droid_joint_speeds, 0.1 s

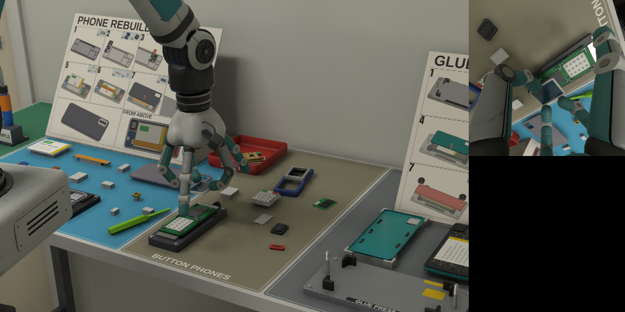R joints 25 21 125 -3 34 -102, 440 -187 68, -1 -3 -100, 20 98 -3, 35, tips 0 -26 133, 98 -32 140, 15 20 133, -16 20 133, -98 -32 140. Torso joints 652. Base. Camera -682 -700 644, 86 34 -39, 35 -93 -4

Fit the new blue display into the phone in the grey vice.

[-0.02, 0.17, 0.05, -0.02, -0.22, 0.04, 0.87, 0.000, 0.000, 0.000, 0.000, 0.000, 0.000, 0.000, 0.000, 0.000, 0.000, 0.000, 0.000, 0.000, 0.000, 0.000, 0.001, 0.000, 0.000, 0.00]
